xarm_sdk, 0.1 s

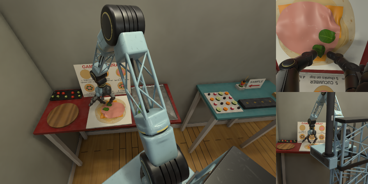R 683 -50 62, -1 -2 -100, 53 85 -2, 24, tips 0 -25 176, 30 125 157, 0 23 178, -30 118 163. Base. Camera 6 154 839, 56 -43 -71, -60 -80 0
arm.set_servo_cartesian([683.4, -50.1, 62.1, -178.8, 0.3, 147.8])
arm.set_gripper_position(134)
arm.move_thumb(0.0, -24.6, 176.0)
arm.move_index(30.3, 124.7, 156.8)
arm.move_middle(0.0, 22.6, 177.8)
arm.move_ring(-30.3, 117.7, 163.0)
base.move(0.0, 0.0, 0.0)

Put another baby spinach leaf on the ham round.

arm.set_servo_cartesian([674.7, -64.2, 76.8, -177.3, 0.2, 148.3])
arm.set_gripper_position(135)
arm.move_thumb(0.0, -24.7, 176.0)
arm.move_index(30.3, 125.0, 156.5)
arm.move_middle(0.0, 21.9, 178.3)
arm.move_ring(-30.3, 121.4, 159.5)
